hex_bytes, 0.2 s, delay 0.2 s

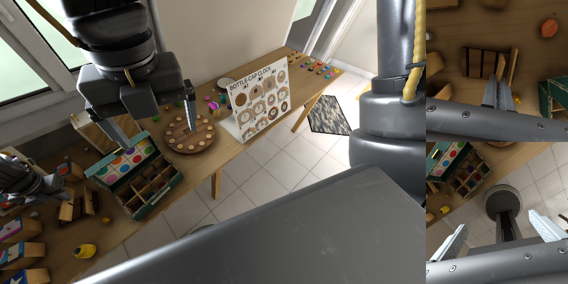R -96 214 176, 0 100 0, 94 0 34, 110. L -519 553 155, 0 100 1, 93 0 38, 4. Base. Head -20 54. Camera 659, 0 81 58, 100 0 0

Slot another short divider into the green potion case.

8008008008008008000007059BB7B8802808C1DFFF800800800800800
